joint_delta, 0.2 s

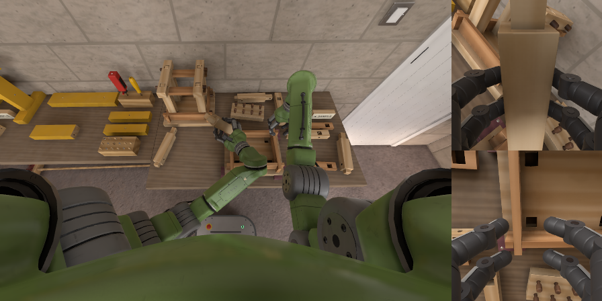R joints 6 -11 78 43 57 -144 -40, 514 -240 200, -1 0 -100, -3 100 0, 32, tips 18 -24 147, 18 24 146, -18 24 147, -18 -24 147. L joints -53 -3 19 84 -43 -101 -125, 527 10 216, 85 46 -25, 51 -64 57, 36, tips 19 24 146, 18 -27 146, -18 -27 146, -18 25 146. Torso joints 793. Base. Head 0 63. Camera 97 -2 819, 45 0 -89, 0 -100 0

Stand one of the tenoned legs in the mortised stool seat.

R500500500500500500500499t500500500i500500501m500500500r500500500 L482484503496432605363485t500473488i500541480m500540480r500461481 B500500500
